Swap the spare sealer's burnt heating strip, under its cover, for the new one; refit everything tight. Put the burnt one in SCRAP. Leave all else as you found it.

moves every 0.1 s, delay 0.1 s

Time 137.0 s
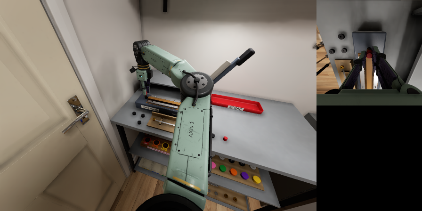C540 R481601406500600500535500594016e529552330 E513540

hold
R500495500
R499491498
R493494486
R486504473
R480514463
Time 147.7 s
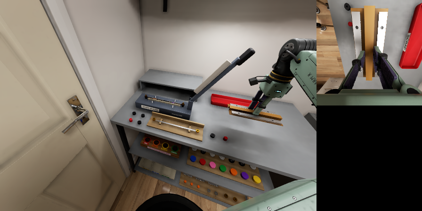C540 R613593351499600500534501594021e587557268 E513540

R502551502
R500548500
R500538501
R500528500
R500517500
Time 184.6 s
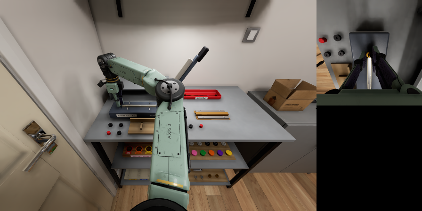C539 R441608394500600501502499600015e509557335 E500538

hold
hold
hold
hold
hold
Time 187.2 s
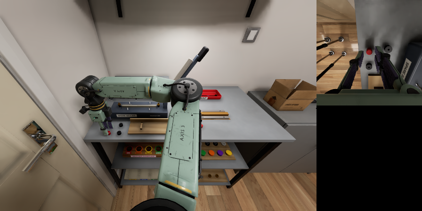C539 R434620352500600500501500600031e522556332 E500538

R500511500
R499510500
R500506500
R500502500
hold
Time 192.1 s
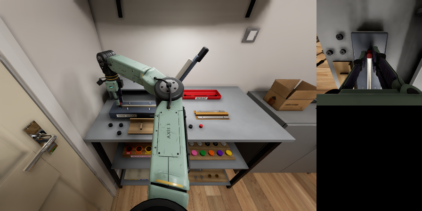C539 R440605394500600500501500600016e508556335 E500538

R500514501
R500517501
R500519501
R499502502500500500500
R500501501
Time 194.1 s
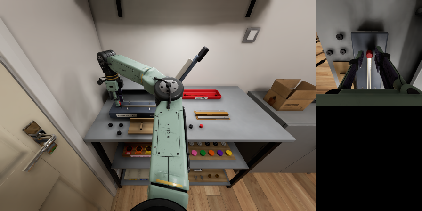C539 R441605394500600500501500600031e508556335 E500538

R500493500
R500480500
R511473496
R530476489
R548487483
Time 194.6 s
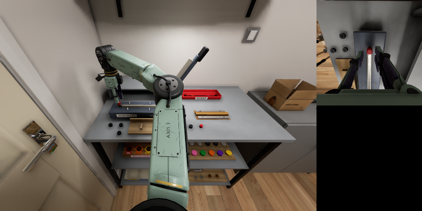C539 R444596392500600500501500600031e513551333 E500538

R557499479500500500500
R561507478
R561510478
R560511479
R561511479
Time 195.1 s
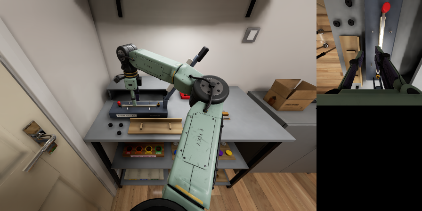C539 R474597381500600501501499600031e545551320 E500538

R561510480
R563511481
R563511483
R561510486
R562510488
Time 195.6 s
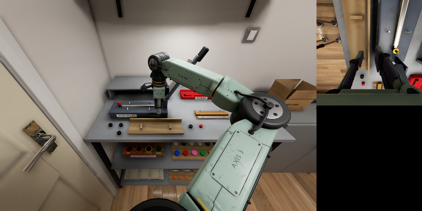C539 R507603371499600501501499600031e568555301 E500538

R565510489
R564510491
R562510493
R563511493
R562511493
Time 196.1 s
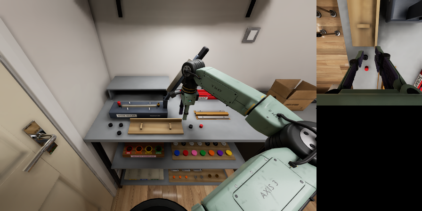C539 R541608365499600500501500600031e580561283 E500538

R552514495500501499500
R534519496
R516517498
R506509500
hold
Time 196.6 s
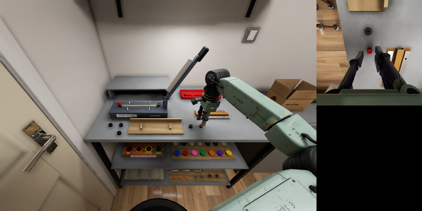C539 R561616363500600500501500600031e584566276 E500538

R499500500
R499500500
hold
R500500500
R500505500
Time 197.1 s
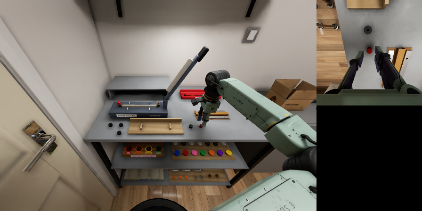C539 R561616363500600500501500600031e584566276 E500538

R500509500
R500512500
R500512500
R500512500
R500510500
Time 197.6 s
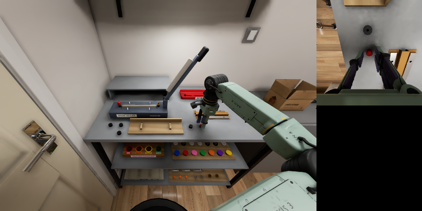C539 R561621363500600500501500600031e584568276 E500538

R500506500
hold
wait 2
R500500500500500500482
hold
hold
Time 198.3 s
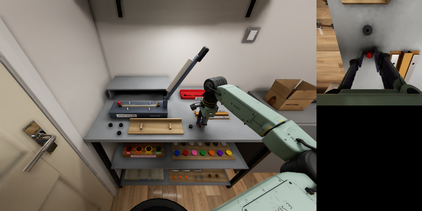C539 R561623363500600500501500600026e584570276 E500538

hold
hold
hold
R498494501
R495483501500500501495
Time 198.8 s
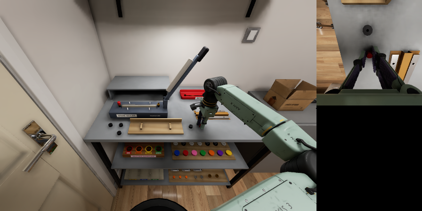C539 R561623363500600500501500600016e584570276 E500538

R483474503500498501500
R464471505500495500500
R449473507500493499500
R444475508500493500500
R443477508500495501500
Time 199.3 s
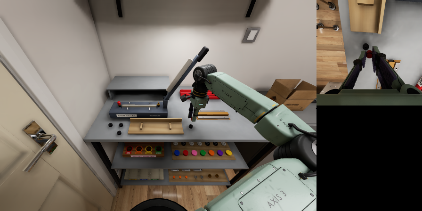C539 R541608366500600500493500600016e579561285 E500538

R443478508
R444478509
R444478511
R445477515
R449478521500500500500
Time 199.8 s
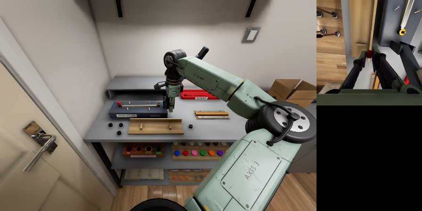C539 R511596372500600500491500600016e566553302 E500538

R459480532
R479486546
R495496545
R503509532
R504513516
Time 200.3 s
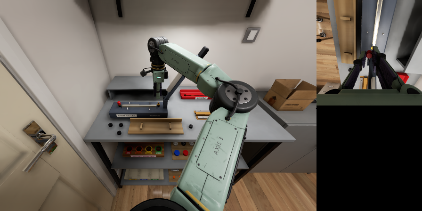C539 R500591390499600499491501600016e550550317 E500538

R503508507
hold
hold
hold
R501501499
R501504499
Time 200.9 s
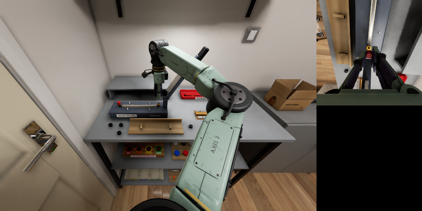C539 R500594393500600500491500600016e548552319 E500538

R501505499
R501506500
R501506500
R500506500
R500505500
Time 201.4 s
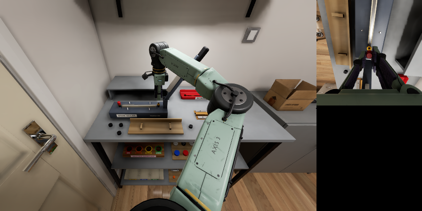C539 R501597393500600500491500600016e549554318 E500538

R500505500
R500506500
R500506500
R500506500
R500505500
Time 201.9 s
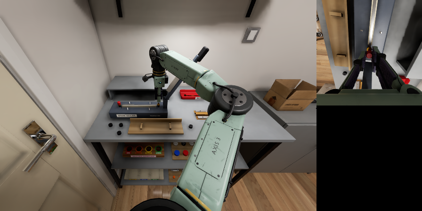C539 R501600393500600500491500600016e550555318 E500538

R500505500
R500505500
R500505500
R500505500
R500504500
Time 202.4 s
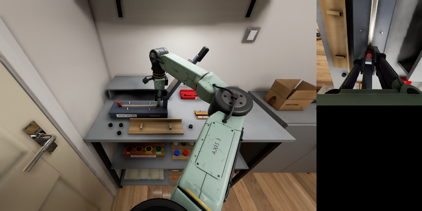C539 R501602393500600500491500600016e550556318 E500538

R500503500
hold
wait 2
R500501500500500500490
R500503500
R500505500
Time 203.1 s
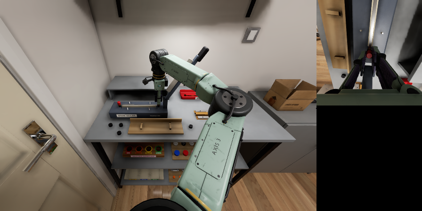C539 R501603393500600500491500600016e551557318 E500538

R500506500
R500506500
R500508500
R500510500
R501512500
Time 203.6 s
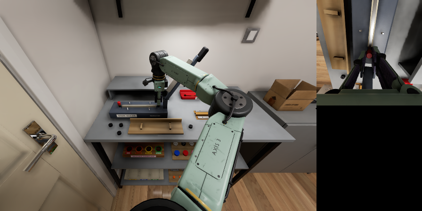C539 R501605393500600501491499600016e551557319 E500538

R501514501
R501516501
R501518501
R500502502500500500500
R500501501499500500500
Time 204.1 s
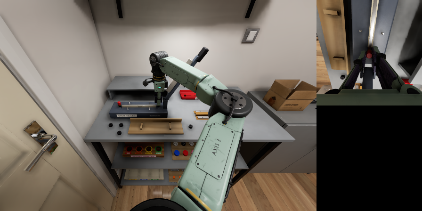C539 R501605393499600501491499600016e551558319 E500538

hold
hold
hold
hold
R501500500500500499500
R501498500
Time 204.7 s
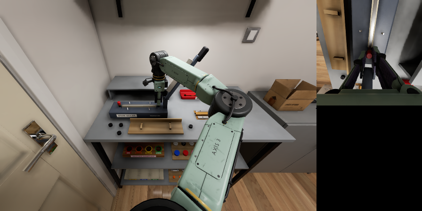C539 R501605393499600500491500600016e551558319 E500538

hold
hold
hold
R500500500500500500500
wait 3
R500500500500500500515
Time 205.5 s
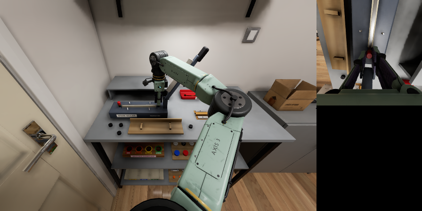C539 R501605393499600500491500600016e551558319 E500538

hold
hold
hold
hold
hold
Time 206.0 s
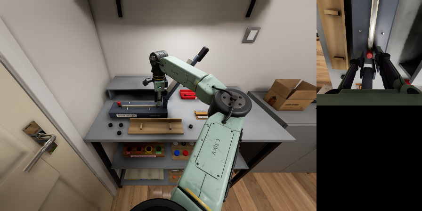C539 R501605393499600500491500600031e551558319 E500538

R500495500
R501482500
R501467497
R502455489
R504455476
R506472457500501499500
